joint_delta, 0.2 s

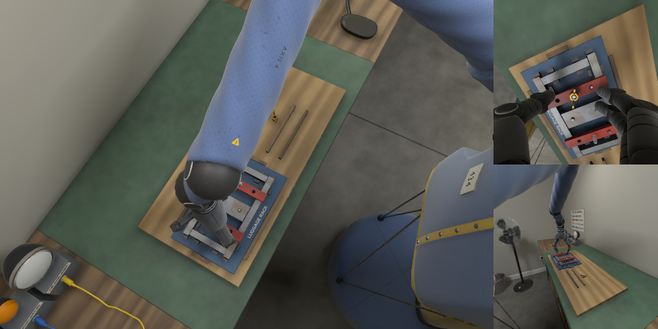R joints 126 1 -121 105 -52 27 -129, 658 157 77, 0 0 -100, 79 -61 0, 73, tips 0 -48 177, 15 47 178, -15 47 178. Torso joints 544. Base. Camera 470 321 992, 16 -33 -93, -95 -32 -5

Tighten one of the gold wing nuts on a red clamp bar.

R497499490477500509478501t500500499i500500500m500500500 B500500500
